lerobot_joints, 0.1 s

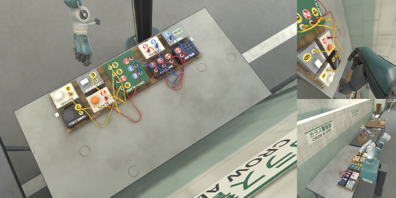R joints 29 133 -83 132 -17 -30 84, 247 -565 225, 4 -65 -76, 100 7 -1, 37, tips 15 11 113, 15 83 114, 6 43 74, -10 40 66, -22 39 59. Torso joints 791. Base. Camera 804 -498 1187, -20 12 -97, 52 86 0
{"j1.pos": 29.0, "j2.pos": 132.9, "j3.pos": -83.3, "j4.pos": 131.6, "j5.pos": -16.7, "j6.pos": -29.8, "j7.pos": 84.0, "grip.pos": 38, "thumb_x.pos": 15.4, "thumb_y.pos": 11.3, "thumb_z.pos": 113.3, "index_x.pos": 15.3, "index_y.pos": 82.9, "index_z.pos": 114.3, "middle_x.pos": 6.0, "middle_y.pos": 43.4, "middle_z.pos": 73.9, "ring_x.pos": -9.8, "ring_y.pos": 39.9, "ring_z.pos": 65.9, "little_x.pos": -21.6, "little_y.pos": 39.4, "little_z.pos": 59.3, "t1.pos": 790.8, "forward.pos": 0.0, "left.pos": 0.0, "turn_left.pos": 0.0}

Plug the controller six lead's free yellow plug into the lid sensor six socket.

{"j1.pos": 29.1, "j2.pos": 132.3, "j3.pos": -83.9, "j4.pos": 131.5, "j5.pos": -17.0, "j6.pos": -30.3, "j7.pos": 83.9, "grip.pos": 42, "thumb_x.pos": 14.8, "thumb_y.pos": 9.1, "thumb_z.pos": 115.8, "index_x.pos": 15.0, "index_y.pos": 84.6, "index_z.pos": 116.5, "middle_x.pos": 5.7, "middle_y.pos": 43.5, "middle_z.pos": 73.6, "ring_x.pos": -9.8, "ring_y.pos": 39.7, "ring_z.pos": 66.3, "little_x.pos": -21.5, "little_y.pos": 38.7, "little_z.pos": 59.4, "t1.pos": 790.9, "forward.pos": 0.1, "left.pos": 0.0, "turn_left.pos": 0.0}
